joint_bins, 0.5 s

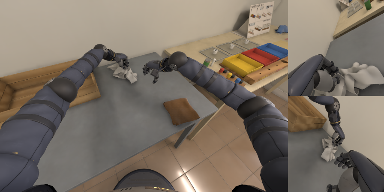R joints 65 30 -63 96 53 -58 21, 620 -32 123, 16 13 -98, 76 61 20, 59, tips 15 10 124, 21 84 125, 4 84 125, -13 85 122, -28 87 109. L joints 75 13 -64 29 88 -46 -36, 790 134 65, 14 -11 -98, -78 61 -17, 0, tips 16 -44 122, 21 -56 125, 4 -56 124, -13 -54 122, -28 -55 110. Torso joints 638. Base. Head 0 50. Camera 127 0 545, 64 0 -77, 0 -100 0

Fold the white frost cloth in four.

131 110 124 103 130 133 118 141 128 131 128 128 126 128 128 127 128 128 123 128 128 124 128 128 128 129 127 129 128 126 1 128 128 128 128 129 129 128 128 128 128 129 128 128 129 128 128 128 128 128 128 128
